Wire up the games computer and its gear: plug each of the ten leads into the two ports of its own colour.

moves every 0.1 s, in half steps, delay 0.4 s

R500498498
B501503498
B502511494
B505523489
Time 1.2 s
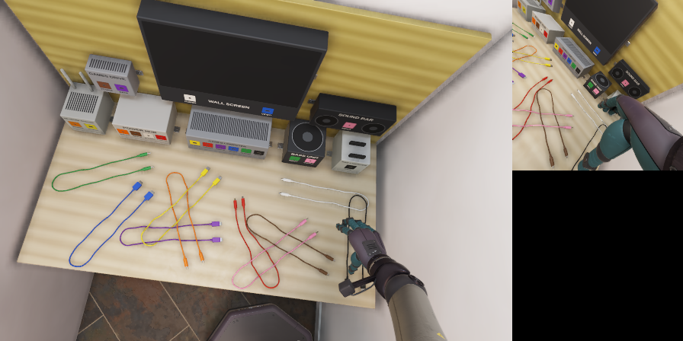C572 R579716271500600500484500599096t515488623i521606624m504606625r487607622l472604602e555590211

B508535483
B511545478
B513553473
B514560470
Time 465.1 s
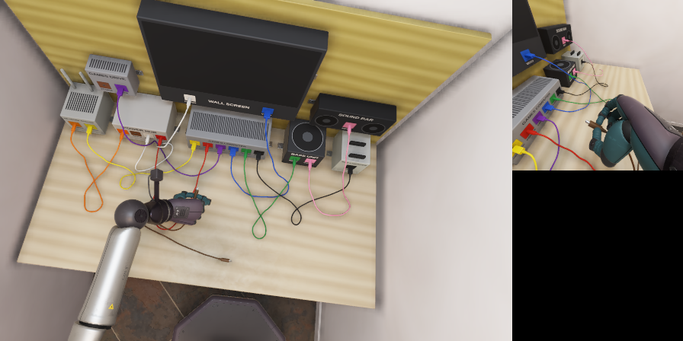C572 R478747310509585552598503478000t518536606i519556608m507545562r490543555l478542550e429702199

Rt501506497i502493496
hold
hold
hold
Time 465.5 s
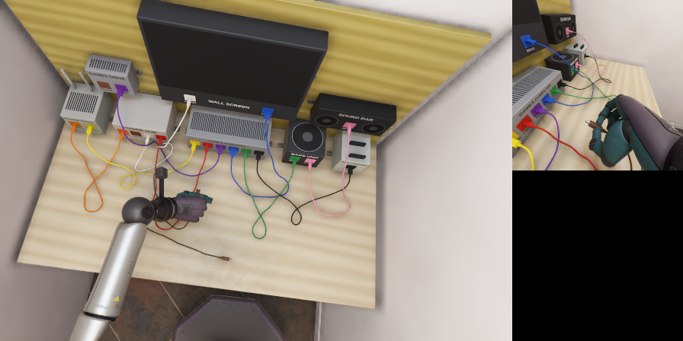C572 R479753312507587549598503481000t518536606i519556608m507545562r490543555l478542550e429703203

hold
hold
hold
B500503500
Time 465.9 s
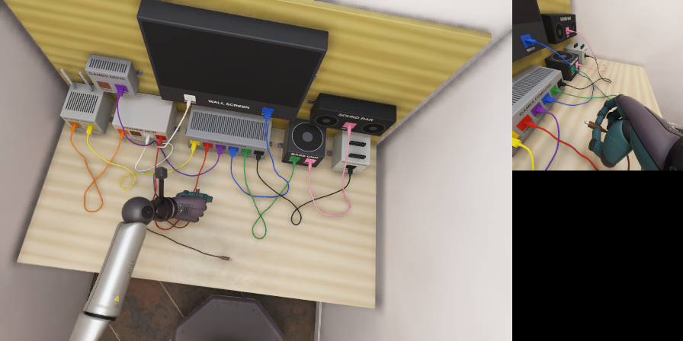C572 R478753312507587549598504481000t518536606i520556608m507545562r490543555l478542550e429703203

B500511500
R500498498 B500523500
B501535500
B501545500
R500498498 B501553500
B501559500
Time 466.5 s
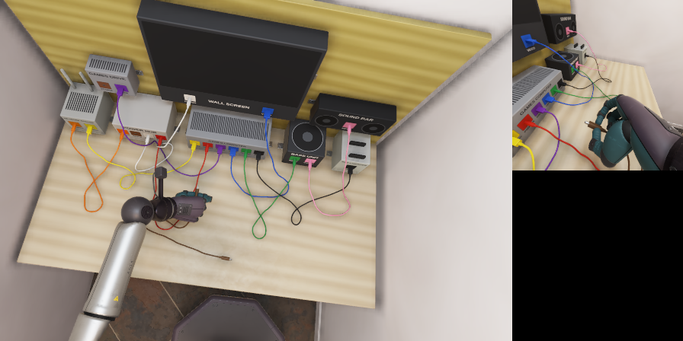C572 R477753312506587549598504481000t518536606i520556608m507545562r490543555l478542550e428703203

B501562500
B501564501
B501563501
B501560500
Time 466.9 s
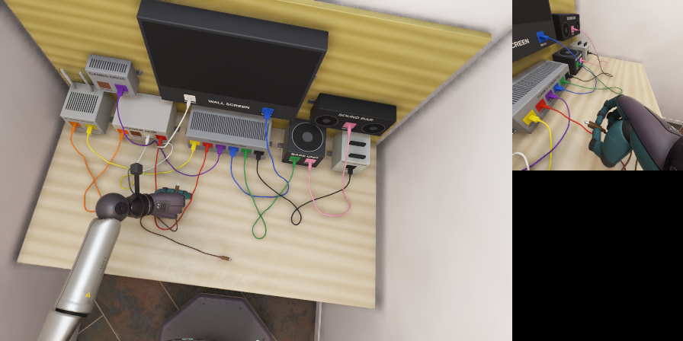C572 R460753314506587549598504481000t518536606i520556608m507545562r490543555l478542550e411703205

B501554500
B501547500
B501537500
B501526500
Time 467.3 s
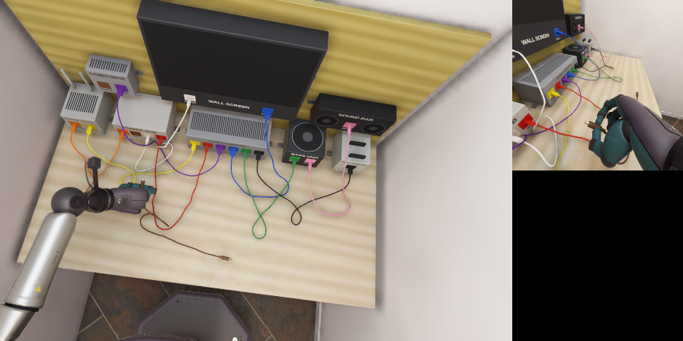C572 R434753317507587549598503481000t518536606i520556608m507545562r490543555l478542550e385703208

B500514500
hold
hold
hold
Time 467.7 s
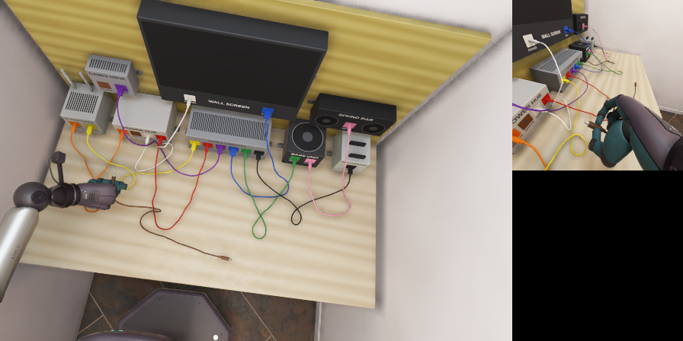C572 R414753319507587549598503481000t518536606i520556608m507545562r490543555l478542550e365702210

hold
hold
hold
hold
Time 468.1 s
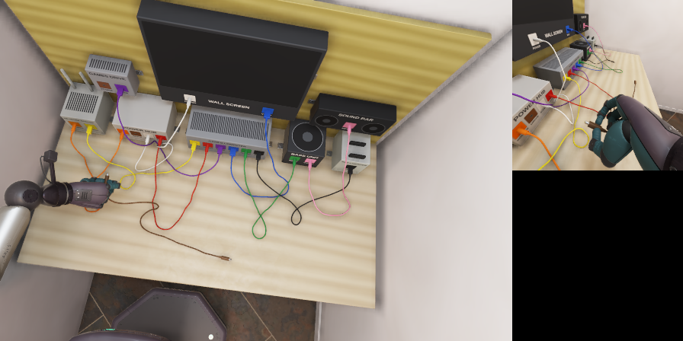C572 R411753320506587549598504481000t518536606i520556608m507545562r490543555l478542550e362702211

hold
R504510509498498500500
R507524523498496502500
R511544543495494503500
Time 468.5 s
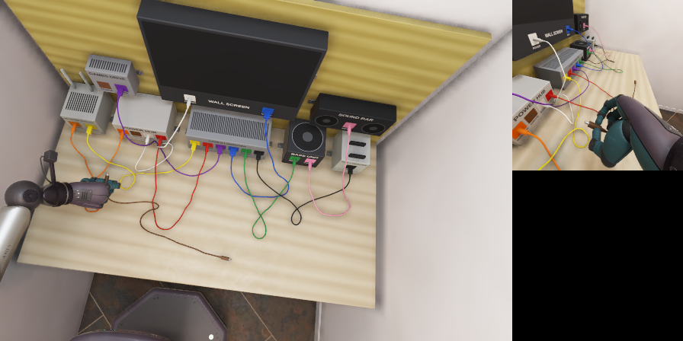C572 R411753320507587549598503481000t518536606i520556608m507545562r490543555l478542550e362703211

R517560558495492503500
R517570570493490504500
R519572576493490504500
R517564576495492503500t502509496i500491494
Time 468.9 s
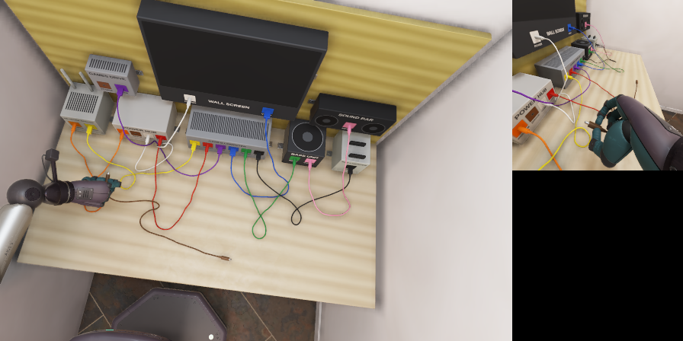C572 R411755322505587549598504482000t518536606i520556608m507545562r490543555l478542550e362703212

R514556573t502511495i501489493
R511544569t502513493i502488492
R511536567t502509496i502492495
R512524563t501507497i501493496e534530562
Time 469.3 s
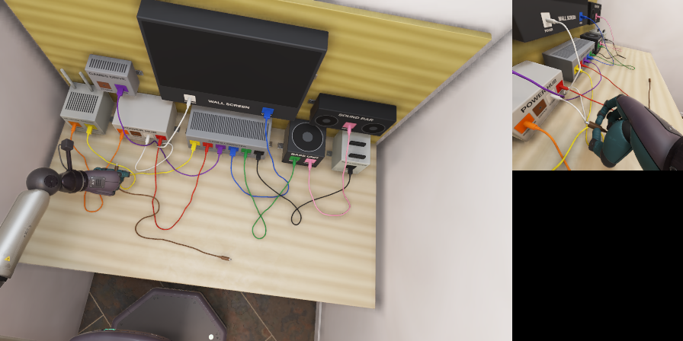C572 R414767333502589545599505487000t518536606i520556608m507545562r490543555l478542550e365706224

R513514559i501493495e532530554
R516504554
R517498551
R521500540
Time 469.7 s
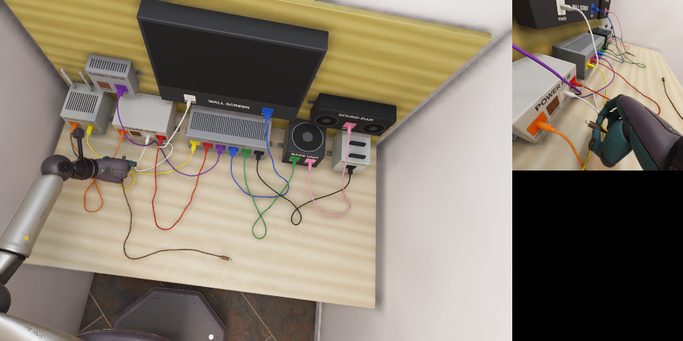C572 R415774344501590544599505488000t519536606i519556608m507545562r490543555l478542550e370711235

R523498532
R518498518
hold
hold
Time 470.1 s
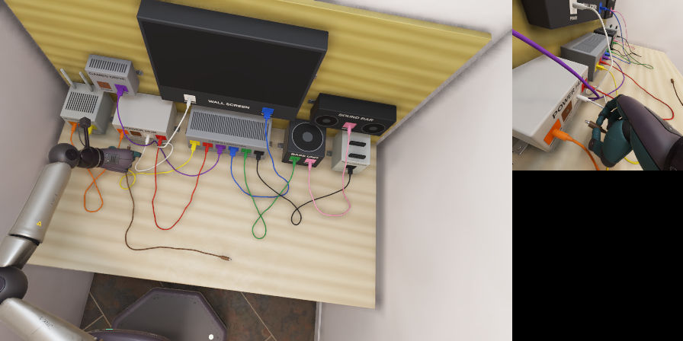C572 R417775353501590544599505488000t519536606i519556608m507545562r490543555l478542550e376715244

hold
hold
hold
hold
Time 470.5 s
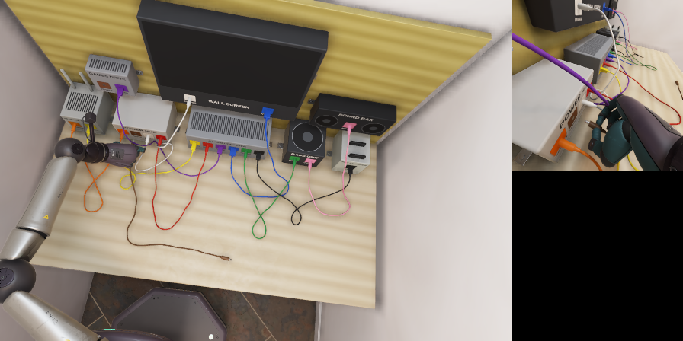C572 R420776357501590544599505488000t519536606i519556608m507545562r490543555l478542550e379716248

R503498497
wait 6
R503498505496496501500
R503500512494494501500
R504502520490490502500
R505502521491490504500
R505502523t500508496i502492496
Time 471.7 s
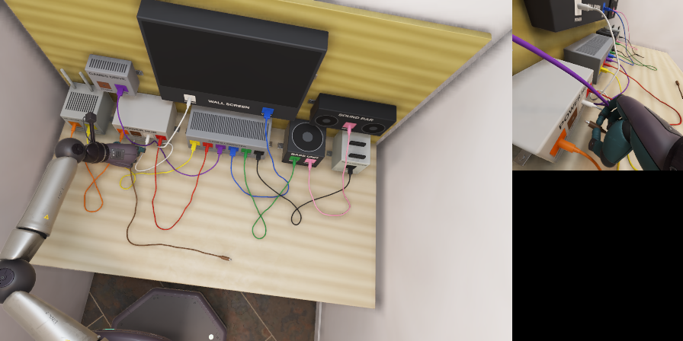C572 R420776357501590544599505488000t519536606i519556608m507545562r490543555l478542550e379716248

R505500521
R503500514498498500500
hold
hold
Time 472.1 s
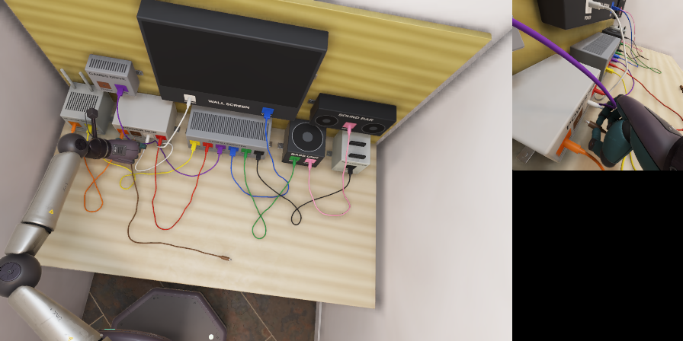C572 R420776360498592540600506493000t519536606i519556608m507545562r490543555l478542550e382715251

hold
hold
hold
hold
